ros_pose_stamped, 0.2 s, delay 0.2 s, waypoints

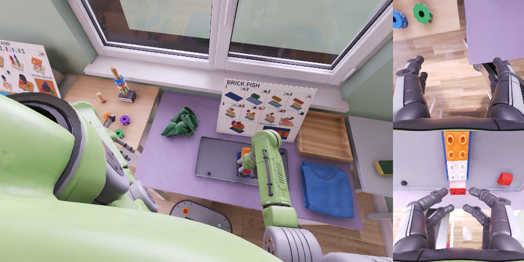R 366 -119 103, -14 -5 -99, 24 -97 1, 39, tips 19 -27 146, 18 28 146, -18 16 143, -18 -17 144. L 234 445 197, 0 0 -100, 0 -100 0, 126, tips 18 74 147, 18 -74 147, -18 -74 147, -18 74 147. Base. Camera 92 23 894, 43 16 -89, 35 -94 0
right_pose: {position: {x: 0.3661, y: -0.1192, z: 0.1026}, orientation: {x: 0.990, y: 0.121, z: -0.073, w: 0.016}}
right_gripper: {position: 0.0390}
right_thumb: {thumb_x: 0.0189, thumb_y: -0.0270, thumb_z: 0.1463}
right_index: {index_x: 0.0184, index_y: 0.0280, index_z: 0.1460}
right_middle: {middle_x: -0.0184, middle_y: 0.0162, middle_z: 0.1435}
right_ring: {ring_x: -0.0184, ring_y: -0.0168, ring_z: 0.1439}
left_pose: {position: {x: 0.2341, y: 0.4450, z: 0.1966}, orientation: {x: 1.000, y: 0.000, z: -0.001, w: 0.000}}
left_gripper: {position: 0.1261}
left_thumb: {thumb_x: 0.0185, thumb_y: 0.0740, thumb_z: 0.1466}
left_index: {index_x: 0.0184, index_y: -0.0741, index_z: 0.1465}
left_middle: {middle_x: -0.0184, middle_y: -0.0741, middle_z: 0.1465}
left_ring: {ring_x: -0.0184, ring_y: 0.0741, ring_z: 0.1465}
base: {forward: 0.0000, left: 0.0000, turn_left: 0.000}

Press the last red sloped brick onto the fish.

right_pose: {position: {x: 0.3765, y: -0.1847, z: 0.1207}, orientation: {x: 0.990, y: 0.077, z: -0.115, w: 0.011}}
right_gripper: {position: 0.0388}
right_thumb: {thumb_x: 0.0189, thumb_y: -0.0281, thumb_z: 0.1468}
right_index: {index_x: 0.0184, index_y: 0.0277, index_z: 0.1463}
right_middle: {middle_x: -0.0184, middle_y: 0.0262, middle_z: 0.1465}
right_ring: {ring_x: -0.0184, ring_y: -0.0258, ring_z: 0.1469}
left_pose: {position: {x: 0.2333, y: 0.4450, z: 0.1968}, orientation: {x: 1.000, y: 0.000, z: 0.000, w: 0.000}}
base: {forward: 0.0004, left: 0.0007, turn_left: 0.000}
